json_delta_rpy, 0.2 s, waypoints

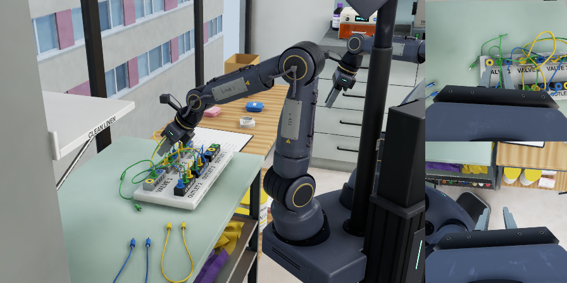R 332 -239 212, 26 27 -93, 71 -71 0, 30. L 417 380 164, 51 28 -81, 46 -89 -1, 21. Base. Camera -786 1046 788, 75 -53 -40, -58 -82 -1

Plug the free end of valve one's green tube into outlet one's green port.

{"right": {"position": {"x": -0.3, "y": -0.2, "z": -0.3}, "rotation": {"roll": -0.1, "pitch": -0.1, "yaw": 0.0}}, "left": {"position": {"x": -13.3, "y": 25.5, "z": 17.4}, "rotation": {"roll": -0.4, "pitch": 6.9, "yaw": -3.9}, "grip": 0.26}, "base": {"forward": -0.2, "left": 0.1, "turn_left": 0.0}}
